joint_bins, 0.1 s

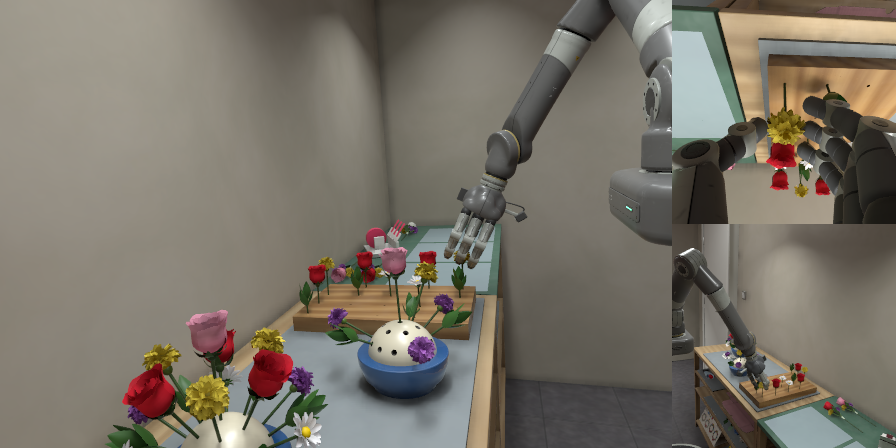R joints 86 43 38 123 -18 11 -137, 439 -335 138, 42 4 -91, -1 100 5, 38, tips 0 -31 175, 30 29 177, 0 31 178, -30 28 177. Torso joints 865. Base. Camera 321 837 426, 35 -92 -16, -94 -34 -9

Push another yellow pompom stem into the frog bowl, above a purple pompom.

129 127 129 128 128 129 128 38 128 130 127 128 126 127 128 126 127 128 125 127 128 128 128 128
